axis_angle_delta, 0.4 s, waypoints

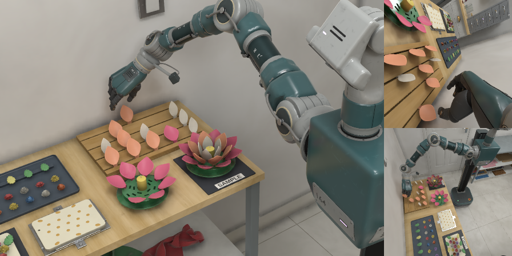R 304 -777 114, 17 -45 -88, 93 36 -1, 32, tips 15 14 125, 15 79 126, 6 44 74, -10 40 66, -21 39 59. Base. Camera 659 681 1035, -30 -76 -57, -91 40 -5

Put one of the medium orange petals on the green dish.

position: -2.6 -2.5 -0.4; rotation: 0.15 -0.16 -0.98 12.2; gripper: 3.2; thumb: 0.0 0.0 0.0; index: 0.0 0.0 0.0; middle: 0.0 0.0 0.0; ring: 0.0 0.0 0.0; little: 0.0 0.0 -0.1
base: 0.0 0.0 0.0
